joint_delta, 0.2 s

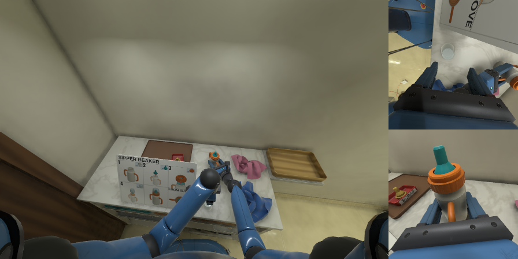R joints 0 -3 78 82 -22 92, 592 -132 51, 88 38 -29, 39 -92 0, 57. L joints -48 6 113 0 -113 -47, 349 -77 143, 8 -8 -99, 99 -7 9, 72. Torso joints 791. Base. Camera 110 1 858, 69 0 -72, 0 -100 0

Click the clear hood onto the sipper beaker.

R500500500499500501491 L492496423503529555500 B500500500
